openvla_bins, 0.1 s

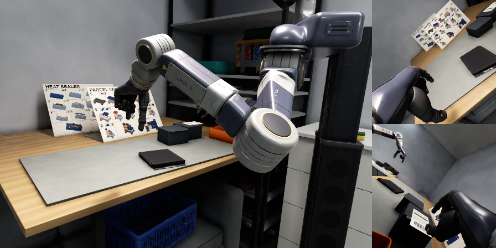R 84 -57 1447, -57 76 -31, -50 -62 -60, 16, tips 15 25 124, 15 68 125, 6 43 75, -10 40 66, -21 39 59. L -147 -10 727, -14 93 33, 56 35 -75, 50, tips 15 -2 124, 15 -91 125, 6 -43 74, -10 -40 66, -21 -39 59. Base. Camera 363, 4 -98 -20

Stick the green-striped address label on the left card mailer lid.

126 135 129 128 128 128 42 128 128 128 128 128 128 128 128 128 128 128 128 128 128 128 128 128 128 128 128 128 133 128 128 128 128 128 128 128 128 128 128 128 128 128 128 128 128 128 128
